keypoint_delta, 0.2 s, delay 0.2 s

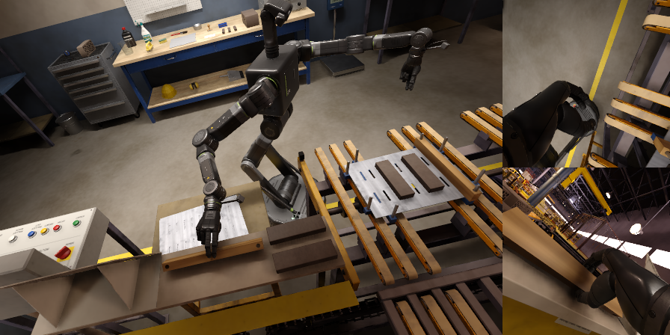R -277 782 398, -12 68 -72, 9 -72 -69, 43, tips 15 18 124, 24 76 125, 6 76 126, -10 42 56, -22 42 51. L 668 754 1166, -30 76 -57, -31 -65 -70, 28, tips 15 -26 124, 24 -68 125, 6 -68 125, -10 -40 66, -21 -39 59. Base. Camera 1065, -13 70 70, 98 18 0

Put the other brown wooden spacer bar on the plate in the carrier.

R499494509498511518499506501t500495500i500504500m500504500r500500500l501500500 L500500501499497497501503503t500500500i500499500m500501500r500500500l500500500 B500500500
